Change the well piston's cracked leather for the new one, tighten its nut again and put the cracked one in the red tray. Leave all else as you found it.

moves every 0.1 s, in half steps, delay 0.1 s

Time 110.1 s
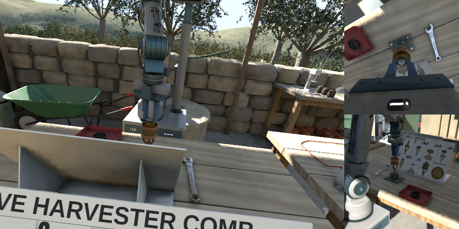C523 R486567389500600500593500464026e474476470

hold
hold
hold
R500500500499508498500
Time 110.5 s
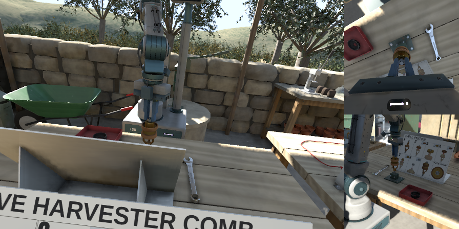C523 R486567389500600500593500464016e474476470

R500500500499548498500
R500500500500592500500
R500500500500616500500
R500500500500620500500
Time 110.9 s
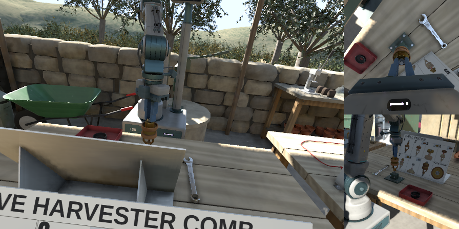C523 R486567389500600500560500420016e474476470

R500500500500620500500
R498500501499620498500
R498500501499620498500
R498500501500618500500
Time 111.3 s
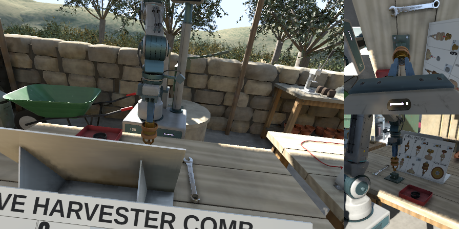C523 R486567389500600500477500403016e475476470

R499500503500618500500
R499500503500620500500
R499500503500620500500
R499500503501620497500
